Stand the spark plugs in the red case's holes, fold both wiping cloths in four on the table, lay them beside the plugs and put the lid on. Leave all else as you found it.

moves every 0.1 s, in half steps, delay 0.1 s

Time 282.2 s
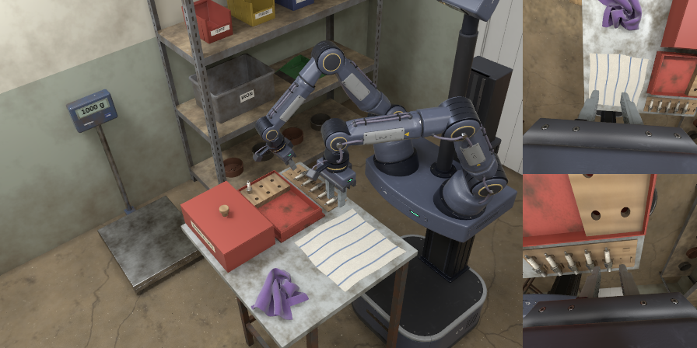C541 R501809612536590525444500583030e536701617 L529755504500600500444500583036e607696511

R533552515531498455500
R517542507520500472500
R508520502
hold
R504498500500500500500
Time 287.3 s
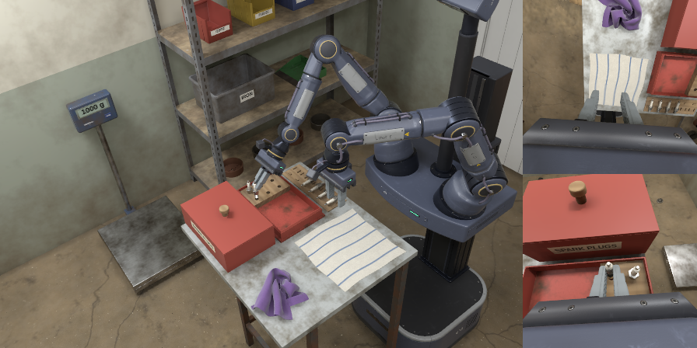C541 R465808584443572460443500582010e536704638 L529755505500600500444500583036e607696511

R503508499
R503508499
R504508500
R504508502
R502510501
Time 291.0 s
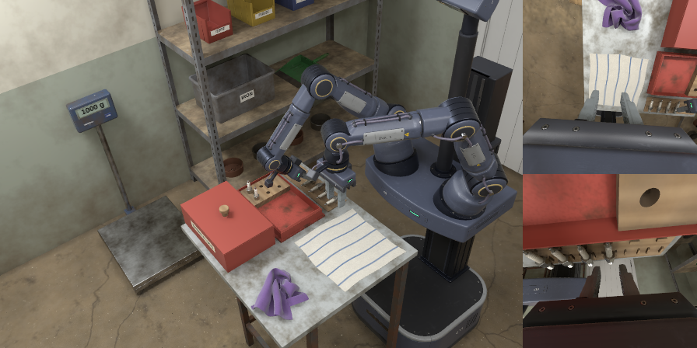C541 R514818605558571540443500582030e525714599 L528755504501600500443500583036e607696511

hold
hold
R500514500
R500528500
R502536501
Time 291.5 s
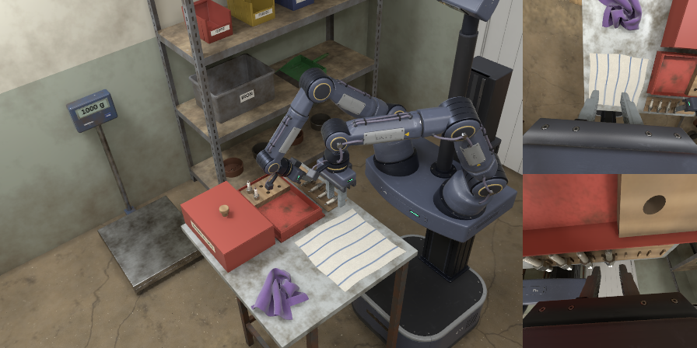C541 R514820606558571540443500582030e525715599 L529755504500600500444500583036e607695511

R503532499
R503520499
hold
hold
hold
R502498501499502502470
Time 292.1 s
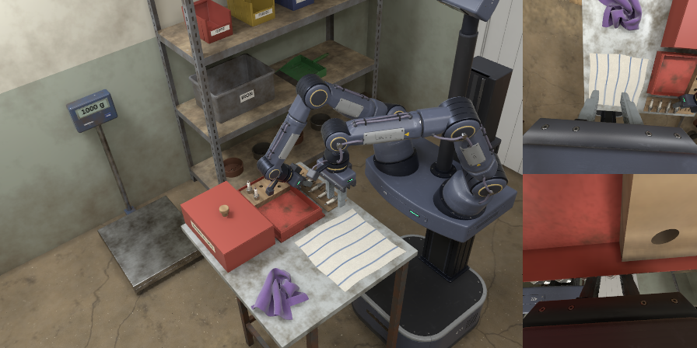C541 R514825606558571540443500582030e522719597 L529755504500600500443500583036e607695511

hold
R502498501500500500500
hold
hold
hold
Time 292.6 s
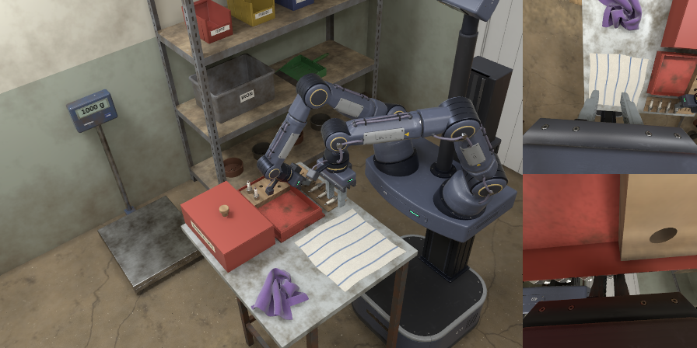C541 R514825606558571540443500582010e522719597 L529755504500600500443500583036e607695511

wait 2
R496454498488500518500
R487416495476500537500
R468416492466500547500
R447446492464500551500
R430470492462500554500
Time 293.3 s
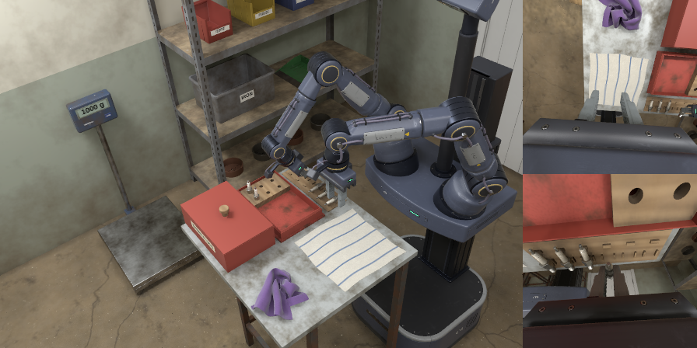C541 R509812605537590525443500582010e538699612 L529755505500600500444500583036e607696511

R423480491461500556500
R422484490461500556500
R422484490461500556500
R420484489458500557500
R424482489459500555500
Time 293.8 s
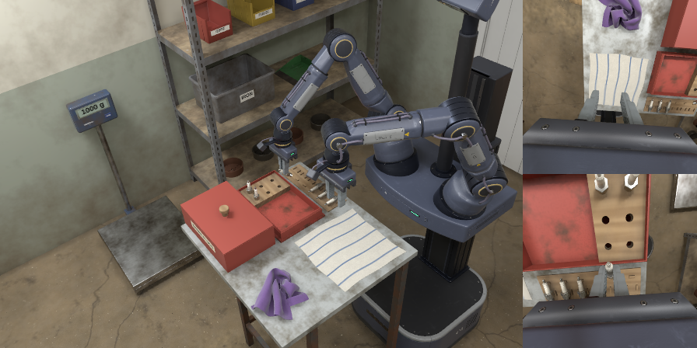C541 R490807602492600495443500582010e547693625 L529755504501600500443500583036e607696511

R440482493469500545500
R459486496479500532500
R468490496482500525500
R470492497482500525500
R475502496483500523500
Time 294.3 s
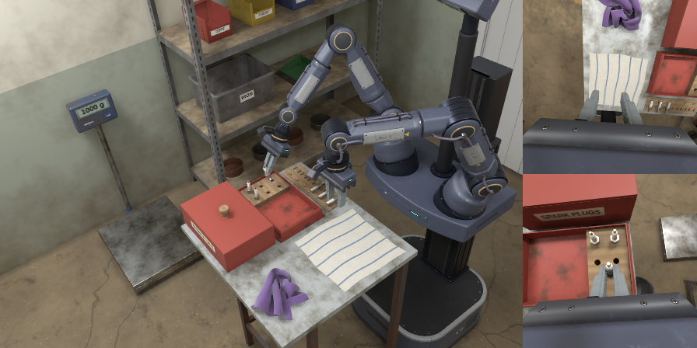C541 R475804601458586470443500582010e549695637 L529755504500600500443500583036e607696511

R481514497486500522500
R486522497488500518500
R489516499490500515500
R496504500494500508500
hold
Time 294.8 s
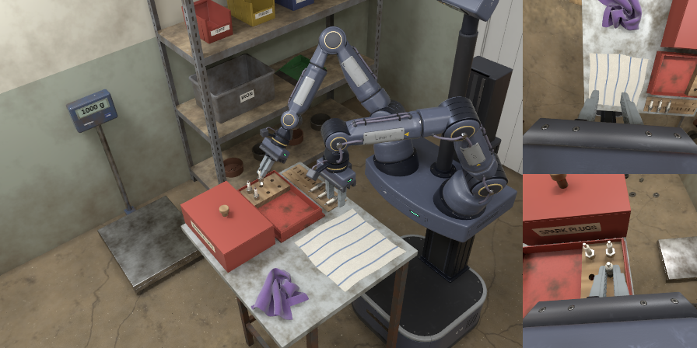C541 R470808600444573461443500582010e544706656 L529755505501600500443500583036e607696510

R504498497
hold
hold
R502498501499500502500
R502502501
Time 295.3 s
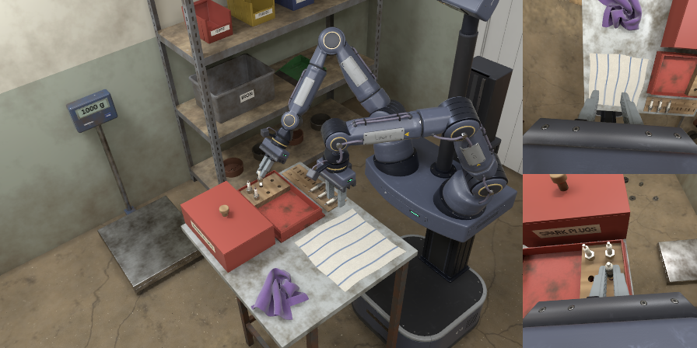C541 R469808600443572460443500582010e544708658 L529755505501600500443500583036e607696511

R504506502499500502500
R503506499
R503508499
R503510499
R503510499
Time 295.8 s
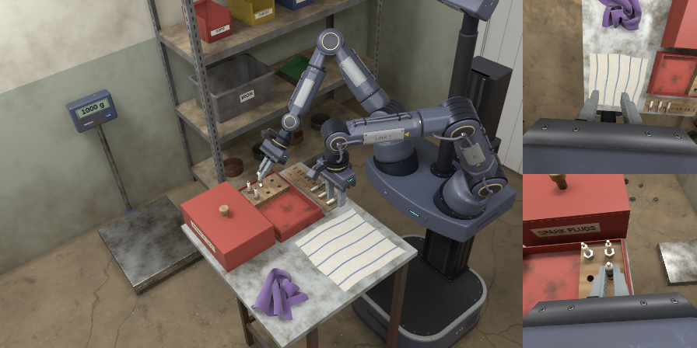C541 R469809600442571460443500582010e542710660 L529755505501600500444500583036e607696511

R503508499
R503508499
R503508499
R502508501
R502508501
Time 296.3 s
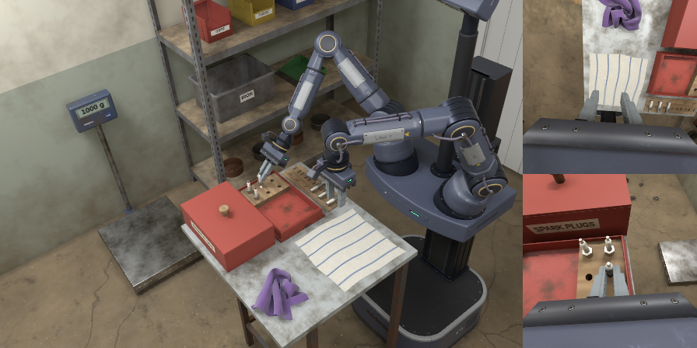C541 R469813600442571460443500582010e541712661 L529755505501600500443500583036e607696511

R503508499
hold
hold
hold
R504498502500500500520
hold
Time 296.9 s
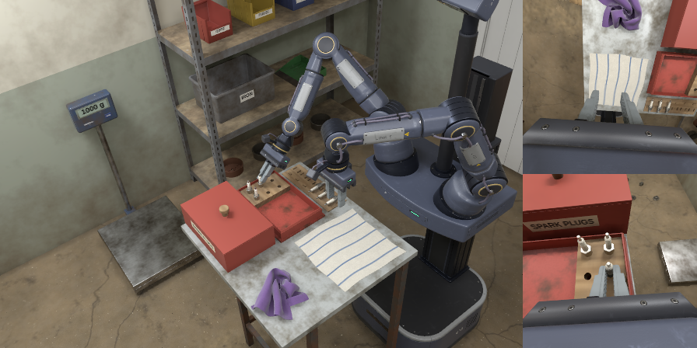C541 R469814600442571460443500582010e539714661 L529755505501600500443500583036e607696510

R503498499
hold
hold
hold
R510488503502500496500
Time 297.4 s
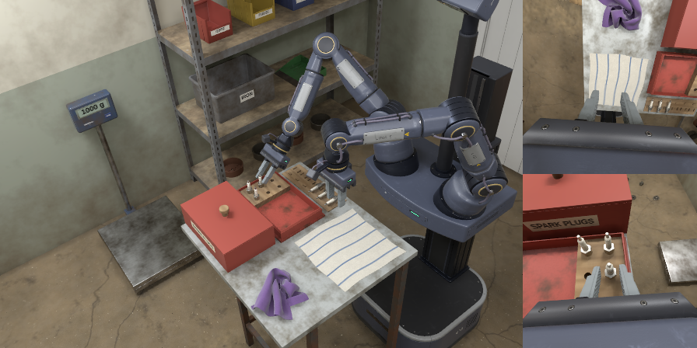C541 R469814600442571460443500582030e539714661 L529755505501600500443500583036e607696511

R521470507508498489500
R529454509513498484500
R528448511514500483500
R530462507512502482500
R533482502513500480500
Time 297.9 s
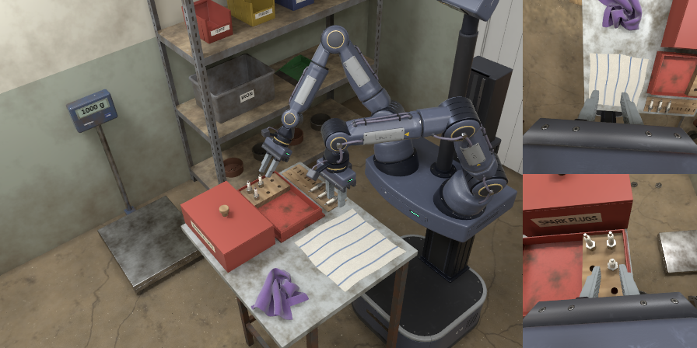C541 R474807602450579465442500582030e547700648 L529755504501600500443500582036e607696510

R535496498516500479500
R532498499516500479500e509484457
R535498498516500479500e508490472
R548502496520500472500e502492467
R567508489530500457500e492494451
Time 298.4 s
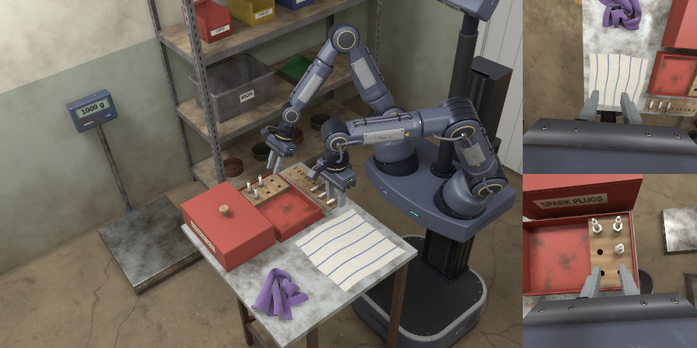C541 R482805602466591476443500582030e552693634 L529755504501600500444500583036e607696511

R580512486538500450500
R586512487540500447500
R591510487541500445500
R589508486541502445500
R587510486539502444500
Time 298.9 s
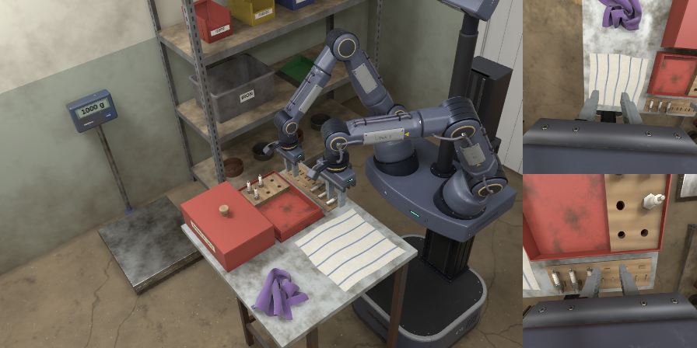C541 R502807599509599506443500582030e547693620 L529755504501600500444500583036e607695511

R585514486540500442500
R566528490536500446500
R544550494533500452500
R522550501523500465500
R510526503511500483500
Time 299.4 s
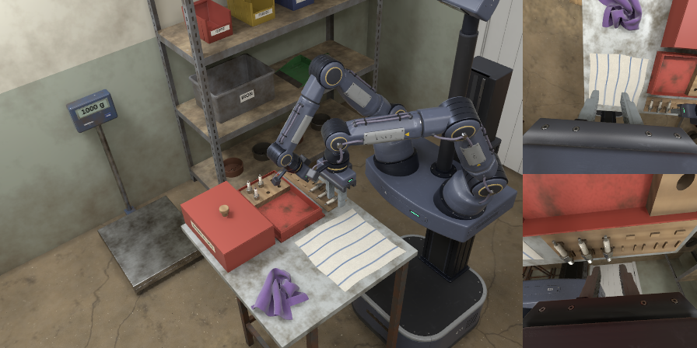C541 R520814596552577537443499582030e531707600 L529755504500600500443500583036e607695511

hold
hold
R501500498
R501508498
R500522500
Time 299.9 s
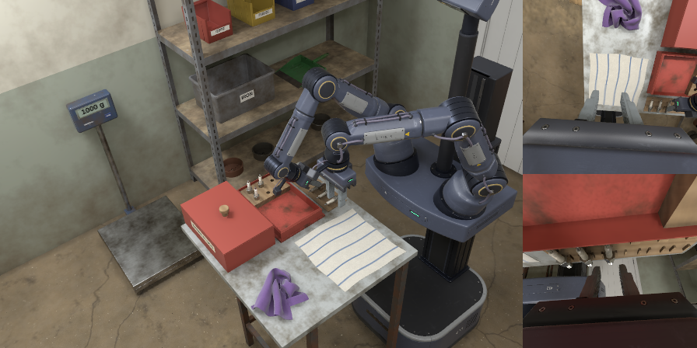C541 R521817596558571540443500582030e527713596 L529755505500600500444500583036e607695511

R500532500
R500536500498500499500
R500528500
hold
R503500499499500502500
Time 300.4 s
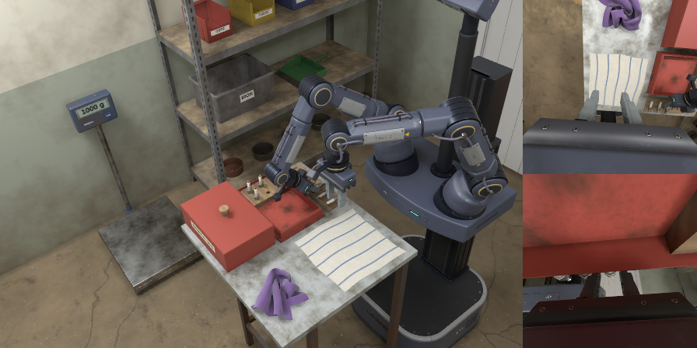C541 R520825596559571540443500582030e524718594 L529755504500600500443500583036e607695511

R503498499
hold
R502498501500500500470
R502498501
hold
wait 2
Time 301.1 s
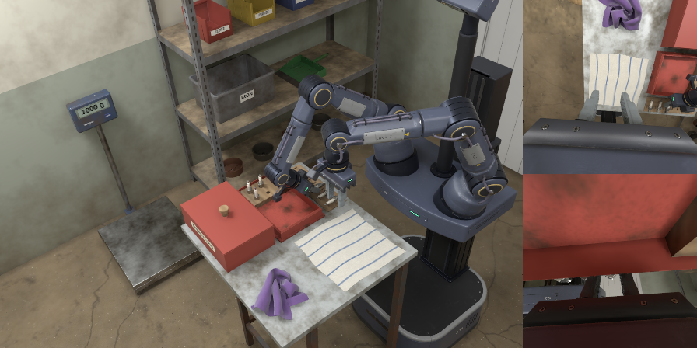C541 R520825596558571540443500582026e524718594 L529755504500600500443500583036e607695511

hold
hold
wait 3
R495456497488500518500
R485416494474500536500
R467414494465500549500
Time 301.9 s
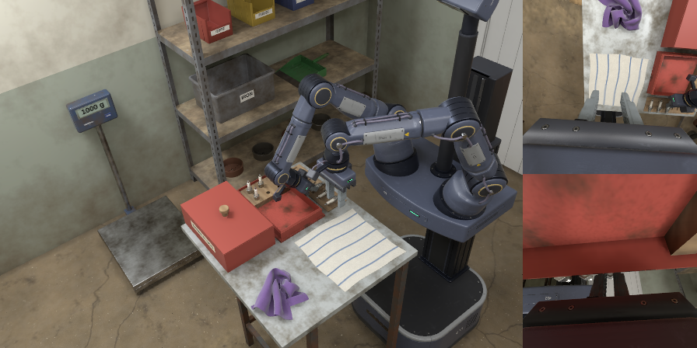C541 R520823596555574538443500582010e526714596 L528755504501600500443500583036e607695511

R449444493463500553500
R430468492462500554500
R423480491462500554500
R422486490461500556500
R422484490460500558500
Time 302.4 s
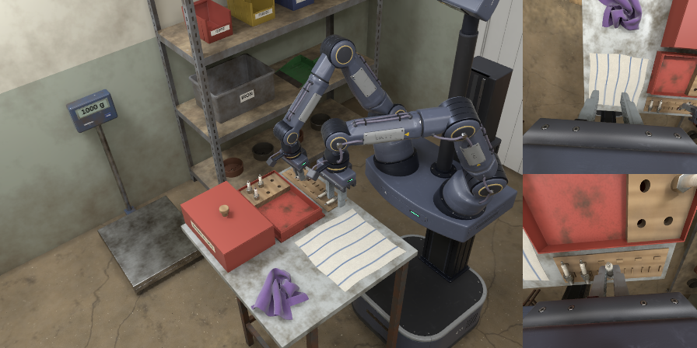C541 R505809594513599508443500582010e545694617 L529755504501600500443500582036e607696511

R422482490461500556500
R426482490460500553500
R440484493467500544500
R454488496477500535500
R463490496480500528500
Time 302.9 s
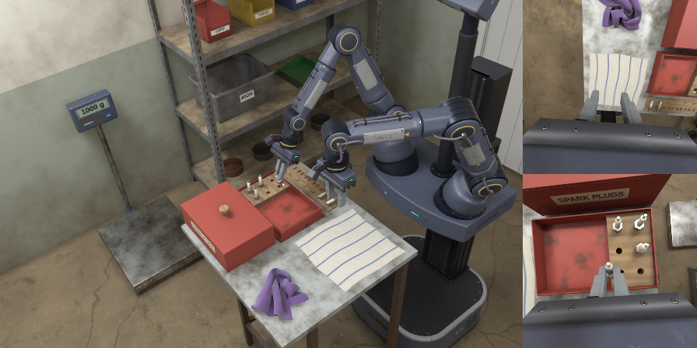C541 R485805592466591475443501582010e551692630 L529755504501600500443500583036e607696510

R465494497480500528500
R471510498481500526500
R479526498482500525500
R488520496488500518500
hold
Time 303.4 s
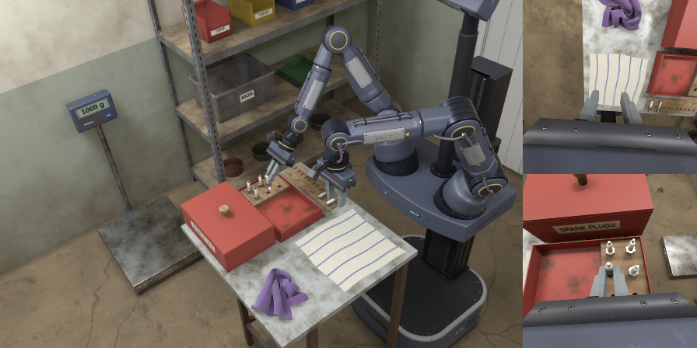C541 R477807591445575462443500582010e544700644 L529755505500600500443500583036e607695510

R504498497499500502500
hold
hold
hold
R502500501
R502504501
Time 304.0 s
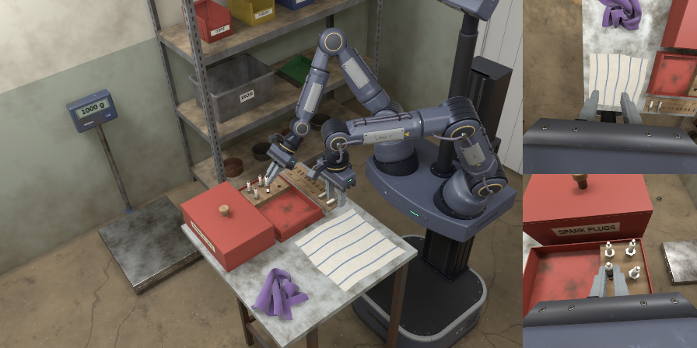C541 R476808591443572460443500582010e542702646 L529755505501600500444500583036e607695511

R503506504
R504508502
R503508499
R503508499
R502508501
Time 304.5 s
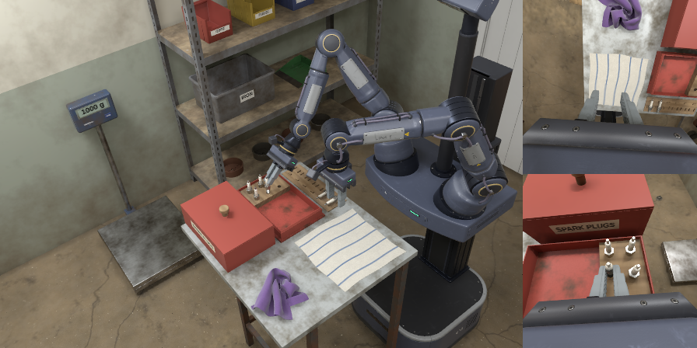C541 R476810591443572460443500582010e541703647 L529755505500600500444500583036e607695511

R504510502
R503508499
R503508499
R503508499
R502508501
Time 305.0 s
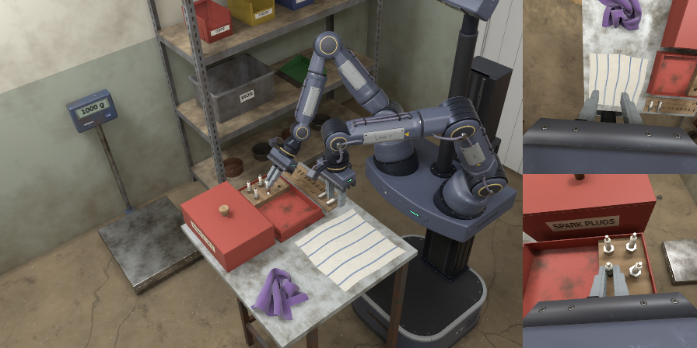C541 R476813591443572460443500582010e538705647 L529755505501600500443500583036e607695511

R502508501
hold
hold
hold
R503498499499502502520
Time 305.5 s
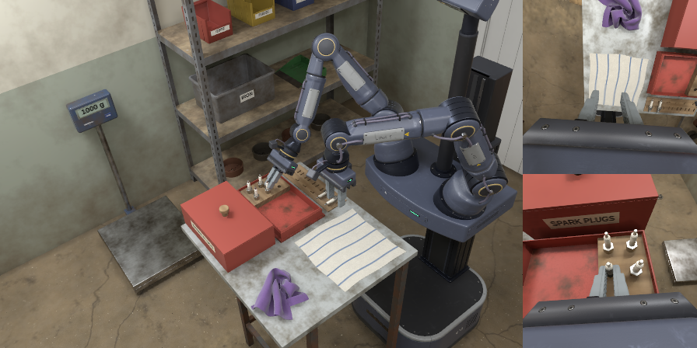C541 R476815591443572460443500582010e537707647 L529755505501600500443500583036e607695511

hold
R503498499500500500500
hold
hold
hold
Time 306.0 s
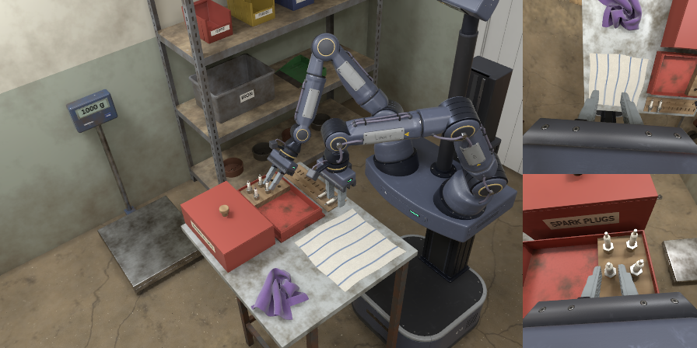C541 R476815591442571460443500582030e537707647 L529755505501600500444500583036e607695511

R507488504502500496500
R520466509508500489500
R534448513514500483500
R538446509516500479500
R537468504515500476500
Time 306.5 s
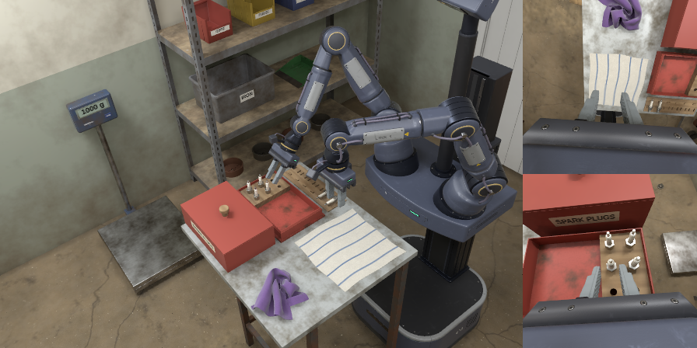C541 R482807593451580466443500582030e548696640 L529755504500600500443500582036e607695510

R535486498515500476500
R533498497516500479500e516482457
R535498498516500479500
R539500498518500475500
R559506491526500464500
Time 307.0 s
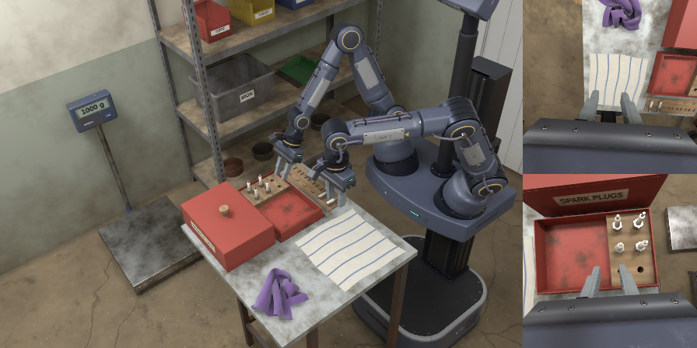C541 R489805593467591477443501582030e553691630 L529755504501600500444500583036e607695510

R577512487534500453500
R587510486540500447500
R586508487541500445500
R589508486539500444500
R587508486539500444500
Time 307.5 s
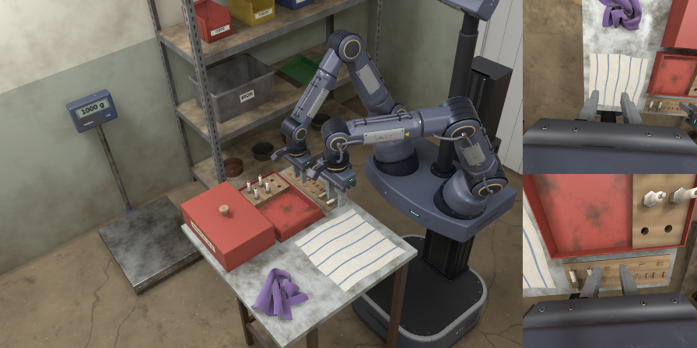C541 R509807589510599508443499583030e550692617 L529755504500600500444500583036e607695511

R583512485539500444500
R575522488538500446500
R553542494534500450500
R530552500526500460500
R513538500515500476500
